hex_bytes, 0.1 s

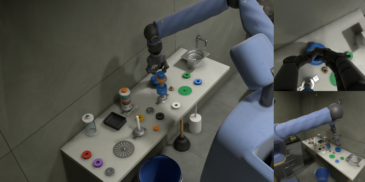R 3 1263 1544, 4 94 33, 95 -13 28, 0, tips 0 -20 176, 15 -6 166, -15 11 178. Camera 1350, -6 67 74, 100 10 0

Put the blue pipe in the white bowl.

7F67FB8238008007FFFF7800800800800800800800800800
